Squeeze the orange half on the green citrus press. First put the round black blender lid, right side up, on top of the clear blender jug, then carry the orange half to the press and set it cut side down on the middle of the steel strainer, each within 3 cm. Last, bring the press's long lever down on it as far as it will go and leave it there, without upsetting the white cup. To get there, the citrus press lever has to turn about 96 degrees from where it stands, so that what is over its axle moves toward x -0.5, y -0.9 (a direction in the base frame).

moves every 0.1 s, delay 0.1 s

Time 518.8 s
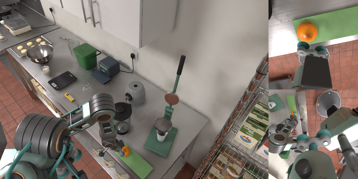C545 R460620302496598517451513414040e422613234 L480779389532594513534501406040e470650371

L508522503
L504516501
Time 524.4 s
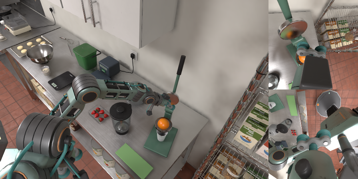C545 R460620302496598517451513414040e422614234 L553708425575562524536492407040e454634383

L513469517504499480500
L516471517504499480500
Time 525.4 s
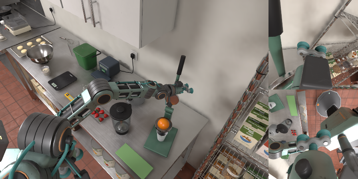C545 R461620302496598517451513414040e422614234 L579693440593518531534484407040e464650393

hold
hold
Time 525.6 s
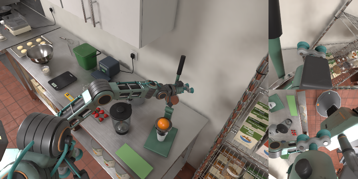C545 R460620302496598517451513414040e422614234 L580693440593518531534484407040e465651394

hold
hold
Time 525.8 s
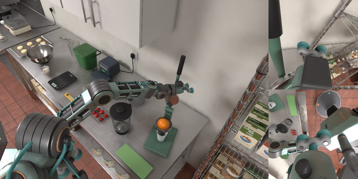C545 R460620302496598517451513414040e422614234 L579692440593518531534484407040e465651394

L501501500
hold
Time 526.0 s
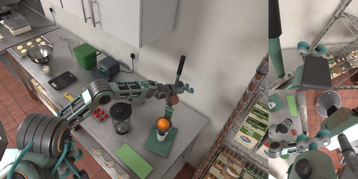C545 R461620302496598517451513414040e422614234 L580693440593518531534484407040e465651394

hold
L500500499
hold
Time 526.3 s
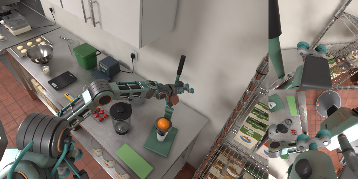C545 R460620302496598517451513414040e422614234 L580693440593518531534484407040e465651394

hold
L492501509
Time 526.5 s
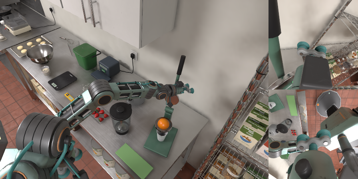C545 R460620302496598517451513414040e422614234 L580693440593518531534484407040e465651393

L484502517
L480501519502500499500
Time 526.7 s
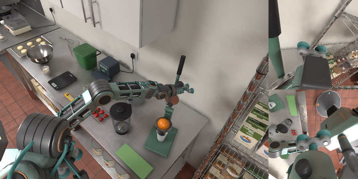C545 R461620302496598517451513414040e422614234 L579693441593518531534484407040e465651394

L480500512505501498500
L482498496509503497500
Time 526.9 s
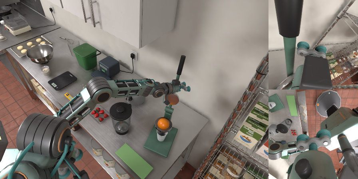C545 R461620302496598517451513414040e422614234 L575694445593518531534485407040e463650396

L485496480513504496500
L484496468516504496500
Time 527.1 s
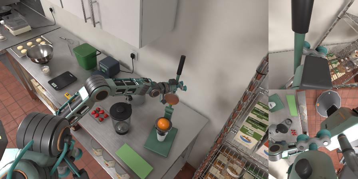C545 R460620302496599517451513414040e422614234 L571693446594514530532490406040e461647396

L481499462518504497500
L480502462519505498500
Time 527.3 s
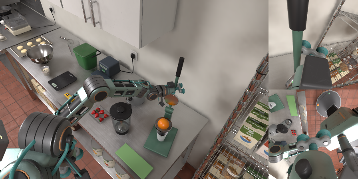C545 R461620302496598517451512414040e422614234 L568693440596508528528499404040e460644392

L481506464519506500500
L485511466518505503500e507497466
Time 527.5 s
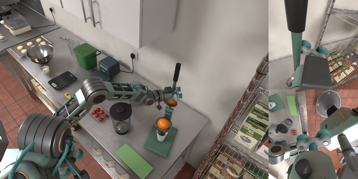C545 R461620302496598517451513414040e422614234 L564693432597503525525512404040e460642386

L489516467518505505500
L491519469517506507500
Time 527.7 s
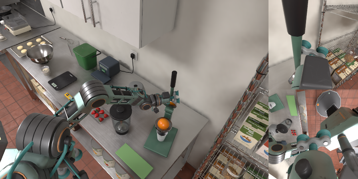C545 R460620302496598517451513414040e422614234 L560695425598501522521526406040e461641379

L491519472516506508500
L490520476516506509500
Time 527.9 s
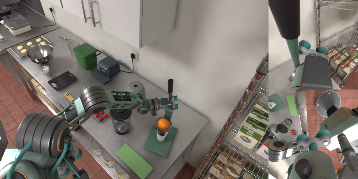C545 R460620302496598517451513414040e422614235 L558699418598503518515538409040e463641372

L488520479516506510500
L488520483516506510500
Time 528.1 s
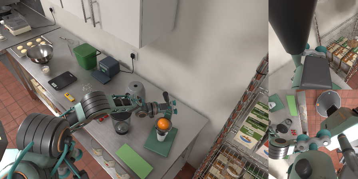C545 R461620302496598517451513414040e422614234 L556703413599507514509549413040e465643366

L490519485515506510500
L491519486515506510500
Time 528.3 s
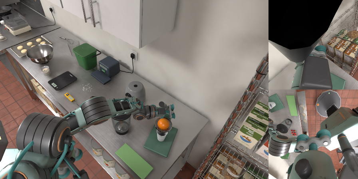C545 R460620302496598517451513414040e422614234 L553707409599513511502560420040e466644361

L492519487515507510500
L492518489515508510500
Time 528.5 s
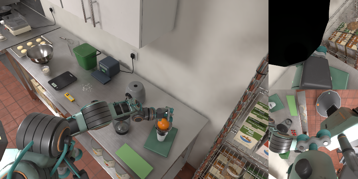C545 R460620302496598517451513414040e422614234 L551711406598518509494568427040e467646357

L492518491515509510500
L492518492515509509500
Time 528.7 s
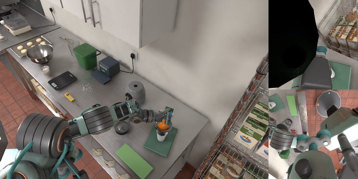C545 R460620302496598517451513414040e422614234 L550715404597524506485575436040e469648354

L492518493515509509500
L492517494514509509500e502502503
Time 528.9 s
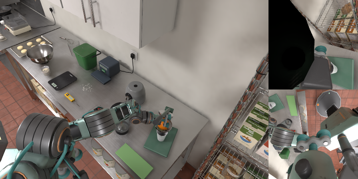C545 R460620302496598517451513414040e422614234 L548718402596528504479579443040e470651352

L493517495514509510500e500498506
L493516496514508511500
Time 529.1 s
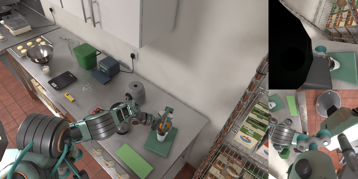C545 R461620302496598517451513414040e422614234 L546722400594535501469584457040e471652352

L492514498514508511500e499499500
L492513498513508511500e497495504
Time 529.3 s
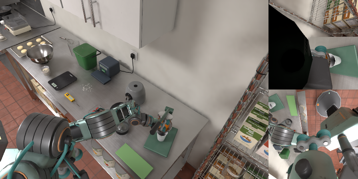C545 R461620302496598517451513414040e422614234 L545725400592540500462586465040e471652352

L492512498513509512500
L491512499512509513500
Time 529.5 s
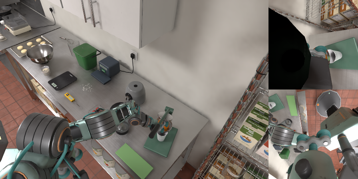C545 R461620302496598517451513414040e422614234 L543729399587549499452585479040e471651352

L490512499511509513500e499498500
L490512499510510513500e497494506
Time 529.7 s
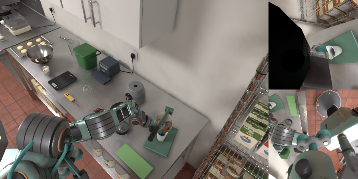C545 R460620302496598517451513414040e422614234 L541731399583556499444582490040e471652351

L490511499509510514500e499497505
L491509500509510515500
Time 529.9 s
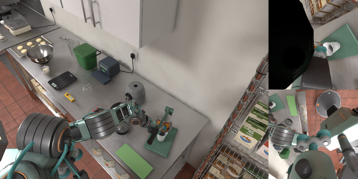C545 R461620302496598517451513414040e422614234 L539734399577564498436577501040e470651352

L493507500508510515500
L494506500507510516500
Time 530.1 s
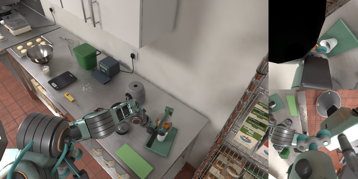C545 R460620302496598517451513414040e422613234 L537737399570571497429570511040e470651352

L494505500506509517500
L495505499505509517500
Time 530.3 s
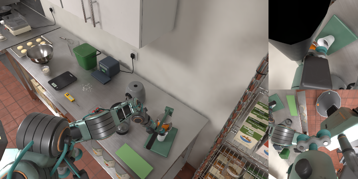C545 R460620302496598517451513414040e422613234 L536738399564577497425564518040e471652351

L495504499504508517500
L496503499503507518500
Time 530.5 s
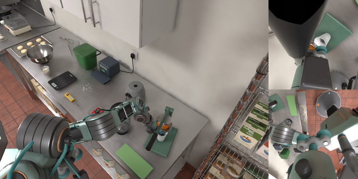C545 R460620302496598517451513414040e422613234 L535739399554584496419553526040e472653351

L497503499503507518500
L498506499502506515500
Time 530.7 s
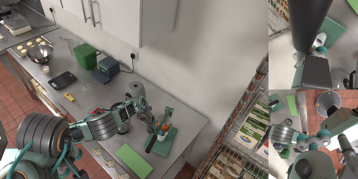C545 R460620302496598517451513414040e422613234 L534740399541591496415540533040e472654352

L499509499501504511500
L500513499500502506500
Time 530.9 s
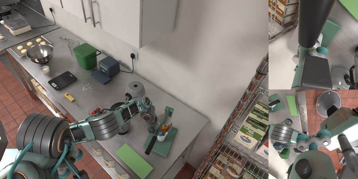C545 R461620302496598517451513414040e422613234 L534741398530595496412529538040e474656354

L502513499500501503500
L502510499
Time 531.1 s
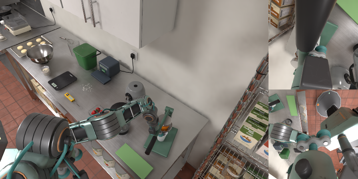C545 R460620302496598517451513414040e422613234 L534743398525597496412525540040e475657355

L502507498
L502506498501499500500
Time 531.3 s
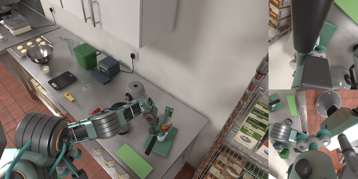C545 R460620302496598517451513414040e422613234 L533745398524597494412524540040e475658356

hold
L502503499
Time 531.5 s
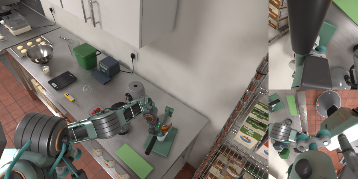C545 R460620302496598517451513414040e422613234 L533745398524597494412524540040e475658357

L496500501
L489497504
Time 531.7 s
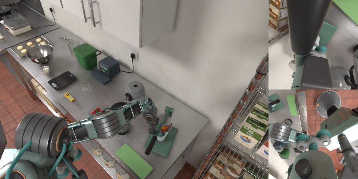C545 R460620302496598517451513414040e422613234 L533745398524597494412525540040e475658357

L481497507
L476496510
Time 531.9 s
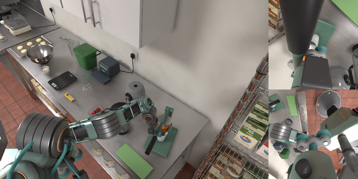C545 R461620302496598517451513414040e422613234 L532745399524597494412524540040e475658355

L477484509
L482470506
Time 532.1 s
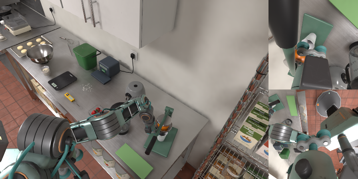C545 R461620301496598517451513414040e422613234 L528744400524597495411524540040e474656355

L486458504
L489454503
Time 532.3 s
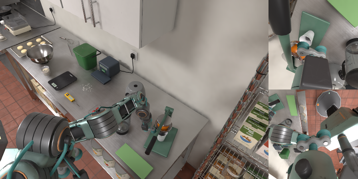C545 R460620302496598517451513414040e422613234 L523738402524597495411524540040e471652354

L490454503
L491457504
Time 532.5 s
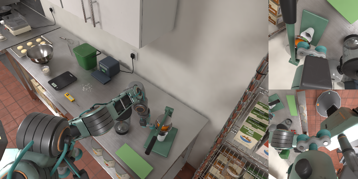C545 R460620302496598517451513414040e422613234 L521731403524597495411524540040e467646353

L493466504
L496477503
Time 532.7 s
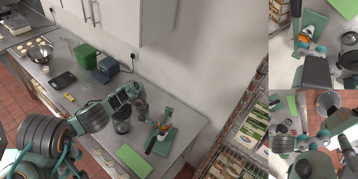C545 R460620302496598517451513414040e422613234 L518720404524597495411524540040e464642354

L499488501
hold
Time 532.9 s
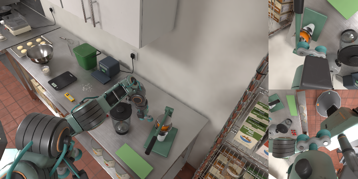C545 R460620302496598517451513414040e422613234 L517714404524597495411524540040e461639354

hold
hold
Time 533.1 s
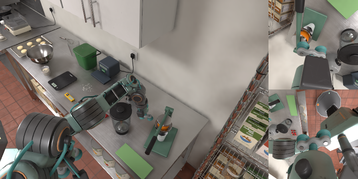C545 R460620302496598517451513414040e422613234 L517713405524597495411524540040e461638355

hold
hold
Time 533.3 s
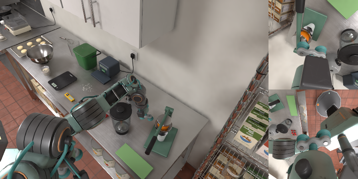C545 R461620302496598517451513414040e422613234 L518713404524597495411524540040e461638355

L499499500
L499499500
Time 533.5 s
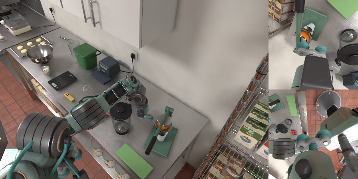C545 R460620302496598517451513414040e422613234 L517713405524597495411524540040e461638355

hold
hold
hold
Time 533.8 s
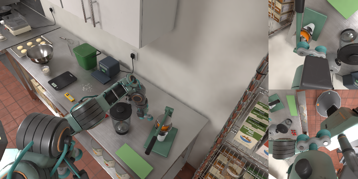C545 R460620302496598517451513414040e422613234 L517713405524597495411524540040e461638355

hold
hold
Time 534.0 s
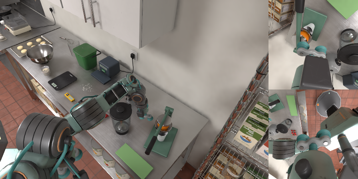C545 R460620302496598517451513414040e422613234 L517713405524597495411524540040e461638355

hold
hold
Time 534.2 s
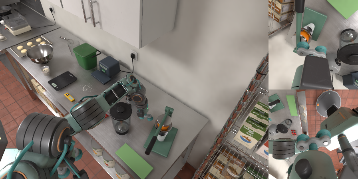C545 R460620302496598517451513414040e422613234 L517713405524597495411524540040e461638355

hold
hold
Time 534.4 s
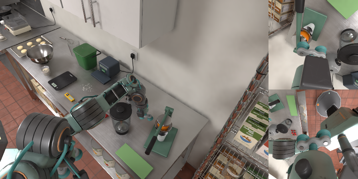C545 R460620302496598517451513414040e422613234 L517713405524597495411524540040e461638355

hold
hold
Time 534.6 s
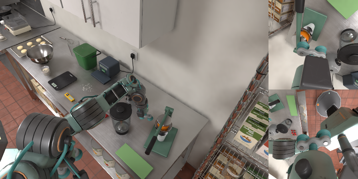C545 R460620302496598517451513414040e422613234 L517713405524597495411524540040e461638355

done
